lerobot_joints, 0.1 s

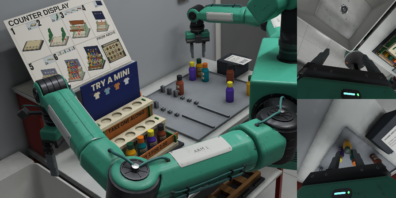R joints 97 81 -101 67 92 -87 54, 504 -760 122, 0 0 -100, -93 -36 0, 42. L joints 98 53 -84 92 -85 103 -140, 617 342 260, 0 0 -100, 0 -100 0, 110. Torso joints 636. Base. Camera 35 1181 939, 32 -83 -46, -94 -32 -8
{"right_j1.pos": 97.4, "right_j2.pos": 81.5, "right_j3.pos": -101.2, "right_j4.pos": 66.6, "right_j5.pos": 92.3, "right_j6.pos": -86.7, "right_j7.pos": 53.6, "right_grip.pos": 39, "left_j1.pos": 98.4, "left_j2.pos": 53.1, "left_j3.pos": -83.6, "left_j4.pos": 91.9, "left_j5.pos": -84.5, "left_j6.pos": 102.9, "left_j7.pos": -140.3, "left_grip.pos": 100, "t1.pos": 635.7, "forward.pos": 0.0, "left.pos": 0.0, "turn_left.pos": 0.0}

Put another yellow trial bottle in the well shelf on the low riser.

{"right_j1.pos": 96.5, "right_j2.pos": 81.5, "right_j3.pos": -101.4, "right_j4.pos": 66.5, "right_j5.pos": 92.7, "right_j6.pos": -85.7, "right_j7.pos": 53.4, "right_grip.pos": 39, "left_j1.pos": 98.4, "left_j2.pos": 53.1, "left_j3.pos": -83.6, "left_j4.pos": 91.9, "left_j5.pos": -84.5, "left_j6.pos": 102.9, "left_j7.pos": -140.3, "left_grip.pos": 100, "t1.pos": 635.6, "forward.pos": 0.0, "left.pos": 0.0, "turn_left.pos": 0.0}
